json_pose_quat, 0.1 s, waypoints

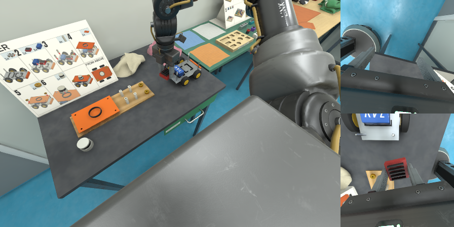R 514 -312 908, 0 0 -100, -97 -26 0, 49. L 450 400 962, 0 0 -100, 100 9 0, 110. Base. Head -36 58. Camera 106 -41 1325, 43 -31 -84, -58 -81 0
{"right": {"position": [0.514, -0.312, 0.908], "rotation": [0.001, 0.793, -0.609, -0.001], "gripper": 0.049}, "left": {"position": [0.450, 0.400, 0.962], "rotation": [0.001, -0.675, -0.738, 0.002], "gripper": 0.110}, "base": [0.000, 0.000, 0.000], "head": [-0.624, 1.005]}

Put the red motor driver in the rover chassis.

{"right": {"position": [0.529, -0.353, 0.916], "rotation": [0.003, 0.789, -0.614, 0.003], "gripper": 0.039}, "left": {"position": [0.450, 0.399, 0.961]}}
